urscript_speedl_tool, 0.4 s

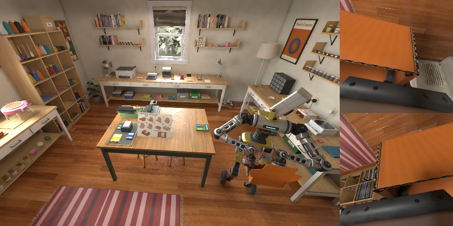R 654 1075 674, -11 82 -56, 98 1 -17, 9. L 875 1076 635, -9 83 -55, 98 -1 -18, 9. Base. Camera 1234, 0 56 83, 100 0 0

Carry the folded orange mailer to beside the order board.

speedl(in_tool([0.000, 0.000, 0.000, 0.00, 0.00, 0.00]), a=5) # right
rq_move(254) # right
speedl(in_tool([0.000, 0.000, 0.000, 0.00, 0.00, 0.00]), a=5) # left
rq_move(245) # left
set_base([0.248, -0.014, -0.259])
